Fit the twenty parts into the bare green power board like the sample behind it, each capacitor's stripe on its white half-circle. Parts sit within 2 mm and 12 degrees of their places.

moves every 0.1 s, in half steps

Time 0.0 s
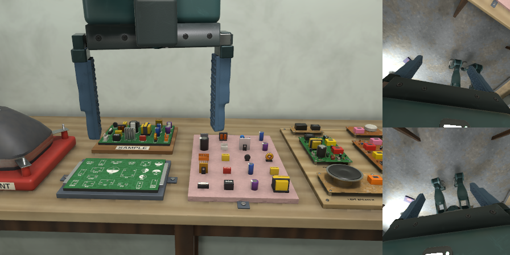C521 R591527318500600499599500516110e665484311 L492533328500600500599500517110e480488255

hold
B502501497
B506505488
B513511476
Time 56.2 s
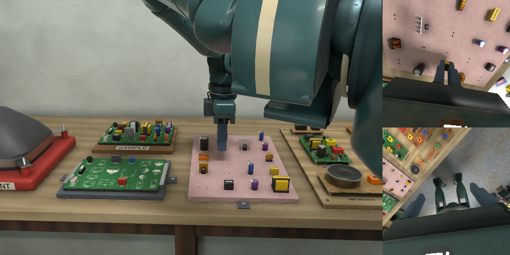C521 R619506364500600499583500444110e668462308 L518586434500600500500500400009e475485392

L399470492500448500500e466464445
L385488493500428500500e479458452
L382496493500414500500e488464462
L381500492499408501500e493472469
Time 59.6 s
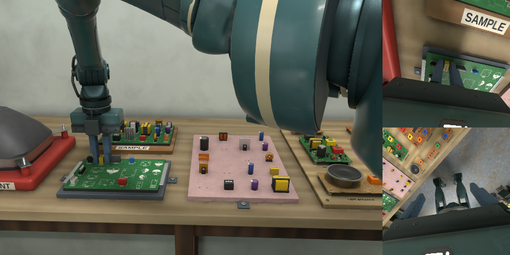C521 R619506364500600499583500444110e668462308 L447594429499600499600501494016e462487377

L500486500
L500466500e508474494
L501438499e512456487
L513420498500502500506e514444478
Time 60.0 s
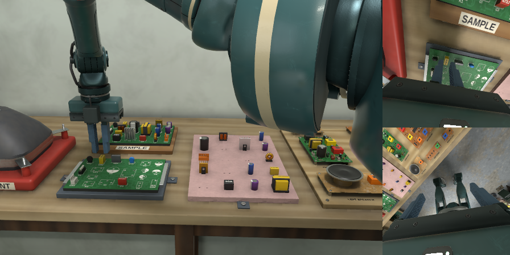C521 R619506364500600499583500444110e668462308 L447584429499600500600501494016e464481376

L555438493501508499500e522442482
L600474488499516499500
L620496487497530500500
L621500485500542500500
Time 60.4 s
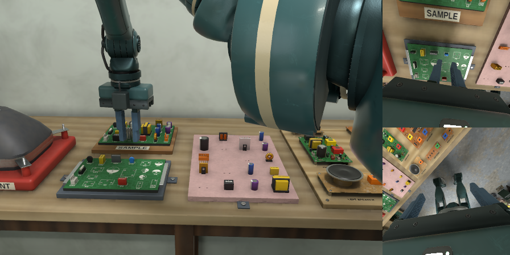C521 R619506364500600499583500444110e668462308 L468579427499600499597501478022e469471374

L621500485501550499500e527474511
L621498485500556500500
L624500485500558500500
L623502487499558499500
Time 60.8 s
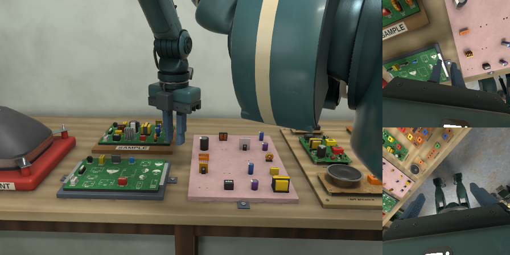C521 R619506364500600499583500444110e668462308 L491578424499600500583501444022e475466377

L621500485499558499500e531498534
L621500485499558499500e539498538
L621500485501558499500e542504540
L621502485501556499500e546508544
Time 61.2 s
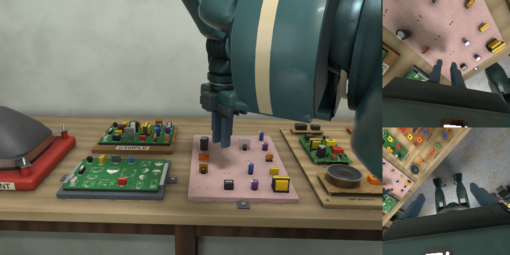C521 R619506364500600499583500444110e668462308 L521579420499600500547501412022e484466386

L621506485500556497500e558512552
L618516485499558499500e557526557
L600532488500552500500e552540555
L576544493501546499500e544548550
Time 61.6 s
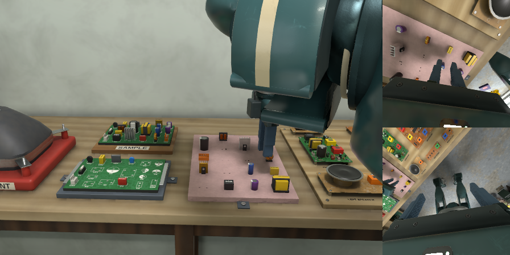C521 R619506364500600499583500444110e668462308 L544584417499600500508500400022e496471397

L547544496500534497500e525546538
L521534500500520497500e511534523
R500500500 L506520503
hold
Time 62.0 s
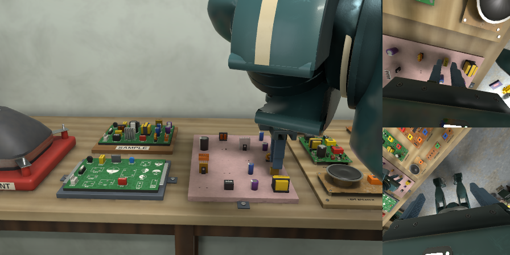C521 R619506364500600499583500444110e668462308 L549590417500600500495500400022e501478403

L499500501500500500500
hold
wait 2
L500510500
L500520500
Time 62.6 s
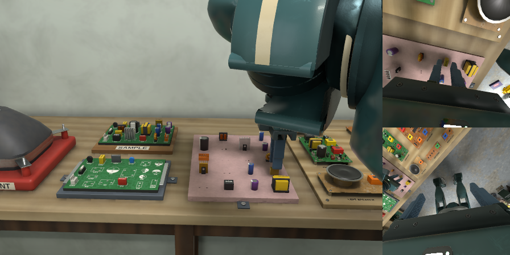C521 R619506364500600499583500444110e668462308 L548590417500600500495500400022e501479404

L499524501
L500522500
L500514500
L500506500500500500485
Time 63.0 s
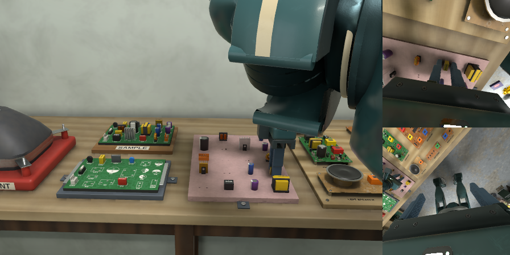C521 R619506364500600499583500444110e668462308 L548595417500600500495500400022e503481405

hold
hold
hold
hold
hold
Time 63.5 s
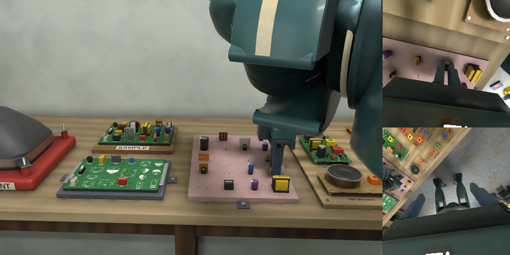C521 R619506364500600499583500444110e668462308 L548595417500600500495500400009e503481405

L499488499
L494474500
L474452498
L449436497
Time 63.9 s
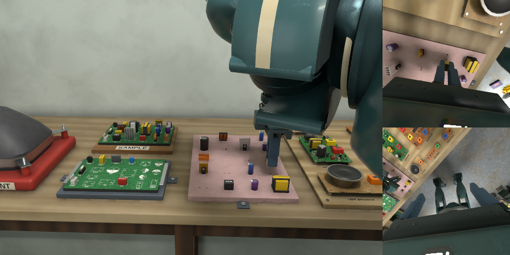C521 R620506364500600499583500444110e668462308 L545587417500600500495500400009e498478402

L416444497e399482436
L394462496e407484427
L381480492e421480423
L372494492e441474425
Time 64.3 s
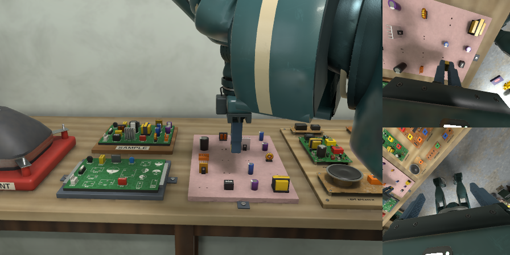C521 R619505364500600499583500444110e668462308 L522580416501600500494500400009e477474387

L367500493e458470430
L364500493e470468432
L362500494e474478439
L362500494e474488445
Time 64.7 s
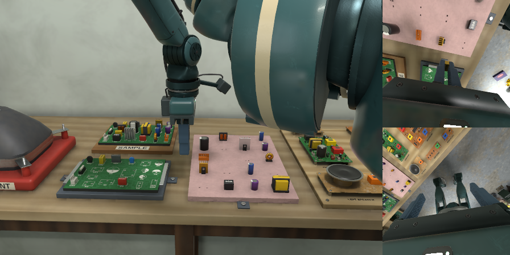C521 R619506364500600499583500444110e668462308 L493580414501600500494500400009e469469372

L362500494e475496450
L364500496
L365502494
L367506493
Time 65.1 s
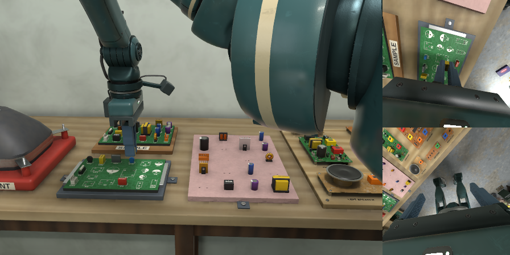C521 R619506364500600499583500444110e668462308 L464581413501600500495500400009e463470362

L382522493
L402540495
L435546498
L467540500
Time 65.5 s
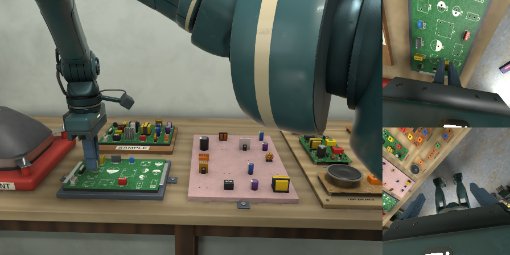C521 R619506364500600499583500444110e668462308 L446589412500600499494499400009e457479360

L490524499
hold
hold
L501500501
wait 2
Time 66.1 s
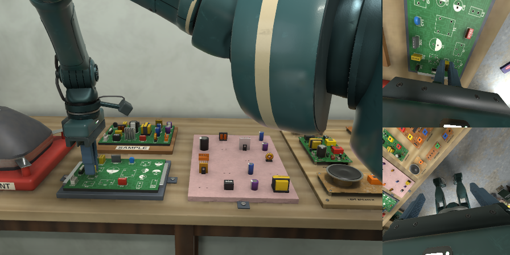C521 R619506364500600499583500444110e668462308 L446591412500600499494499400009e457481361

L500502500
L499506501
L499508501
L500506500
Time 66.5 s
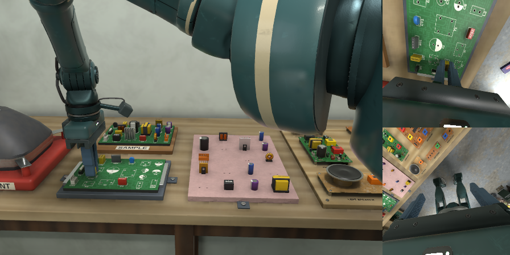C521 R619506364500600499583500444110e668462308 L446592412500600499494499400009e457482362

L500506500
L500508500
L500508500
L500506500
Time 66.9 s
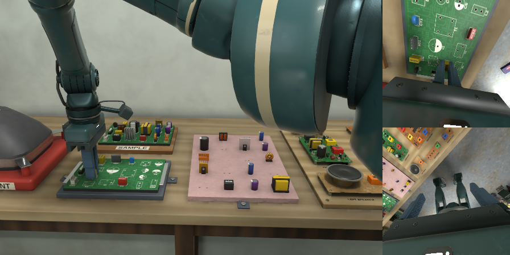C521 R619506364500600499583500444110e668462308 L446593412500600500494500400009e457482363

hold
hold
L500502500500500500508
hold
hold
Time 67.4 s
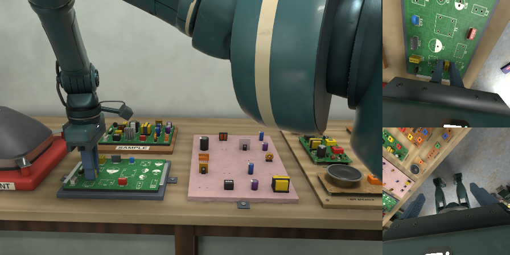C521 R619506364500600499583500444110e668462308 L446593412500600500494500400017e457483363

hold
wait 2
L500486500e506488500
L501466501
L507436501
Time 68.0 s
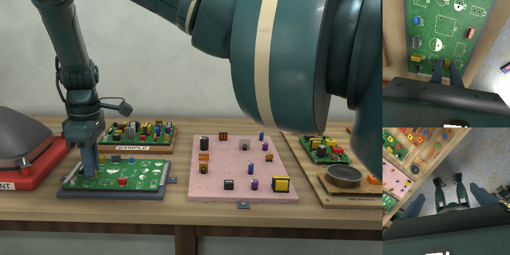C521 R619506364500600499583500444110e668462308 L446590412500600500494500400017e457480362

L522418506500500500504
L559440521
L598476537
L618498545e522492547
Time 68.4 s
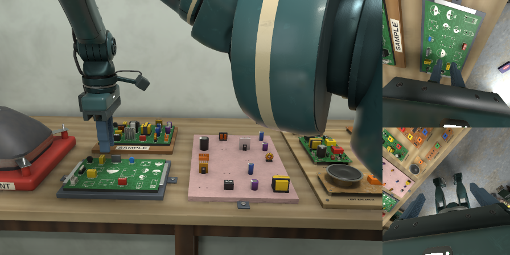C521 R619506364500600499583500444110e668462308 L458578417499600500494500400021e461473360

L624502545e523498553
L623500543e520510553
L620502543e517520553
L618506545
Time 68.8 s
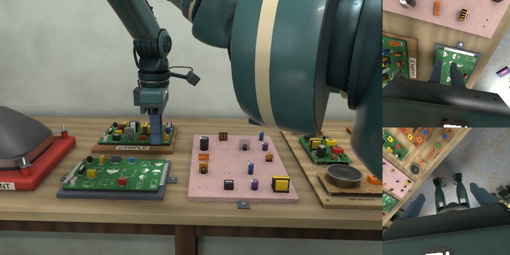C521 R619506364500600499583500444110e668462308 L484578426499600499494499400021e465475372

L617514543
L603530539
L582546531
L549546520
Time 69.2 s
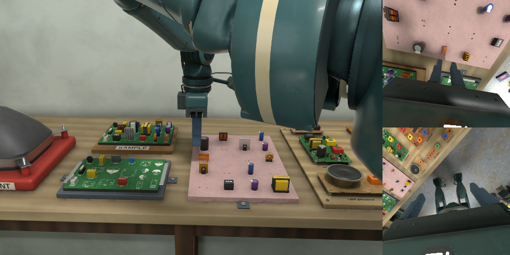C521 R619506364500600499583500444110e668462308 L506585434499600499494499400021e467489385

L523536510e501546520
L507518504
hold
L501500501
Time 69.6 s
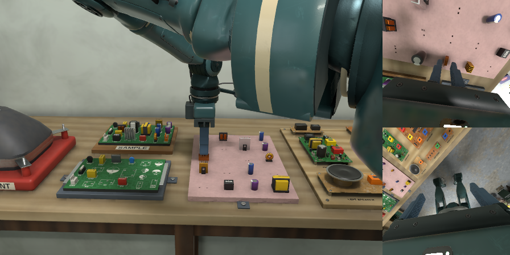C521 R619506364500600499583500444110e668462308 L509590435500600500495500400021e467495387

hold
hold
hold
L500510500
L500520500
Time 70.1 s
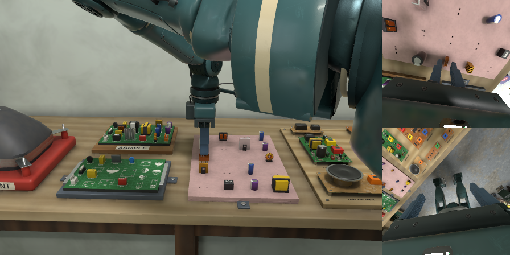C521 R619506364500600499583500444110e668462308 L509590435500600500494500400021e467496387

L499524499
L500522500
L500514500
L500508500500500500486
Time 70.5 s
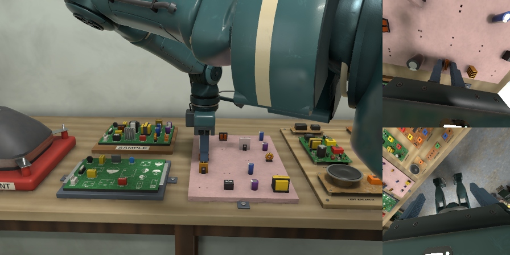C521 R619506364500600499583500444110e668462308 L509595435500600500495500400021e466500388

hold
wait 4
L500500500500500500497
hold
hold
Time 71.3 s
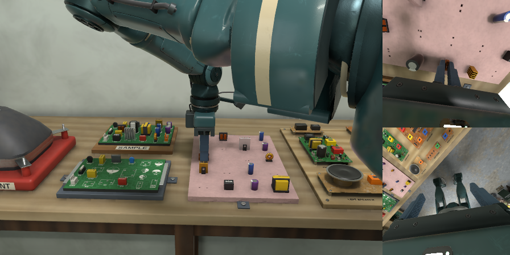C521 R619506364500600499583500444110e668462308 L509595435500600500495500400008e466501388

hold
hold
L500488500
L497476497500496500500
L483472480500486500500
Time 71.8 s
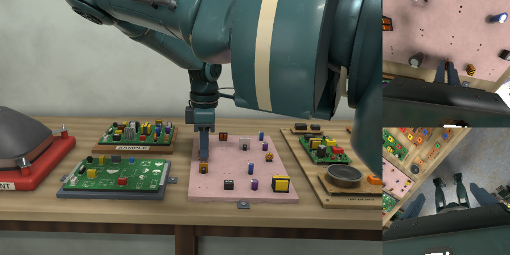C521 R619506364500600499583500444110e668462308 L509593435500600500496500400008e466498387

L467476462500470500500
L454484453500446500500
L452494449500424500500e513426474
L451500447499412499500e516436477
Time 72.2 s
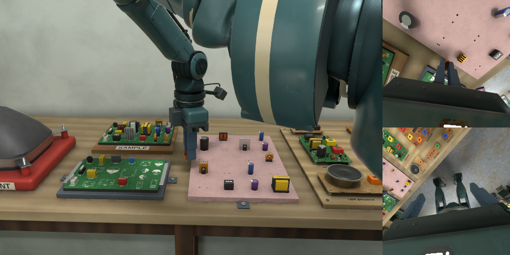C521 R619506364500600499583500444110e668462308 L499589424500600500541500409008e468482382

L451500447499408499500e517442478
L452500449500404500500
L452502449499406501500
L452502449497412500500
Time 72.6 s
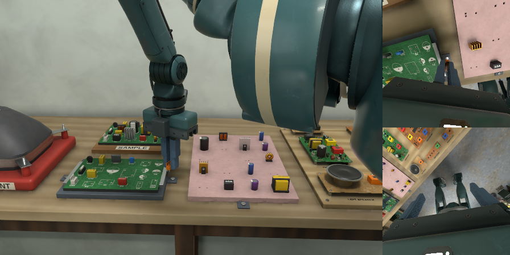C521 R619506364500600499583500444110e668462308 L488589413500600500590500457008e471471377

L454502450499420499500
L461506460500442500500
L473510470499464501500
L485508484499484501500
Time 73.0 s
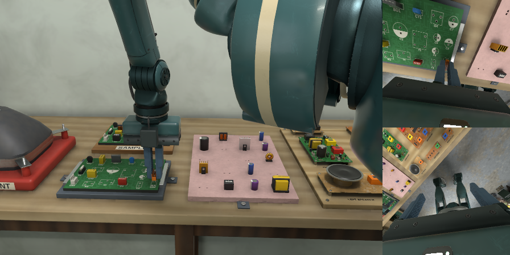C521 R619506364500600499583500444110e668462308 L481591405500600499600500494008e473467375

L496502496500496500500
hold
L500500500
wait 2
L500504500
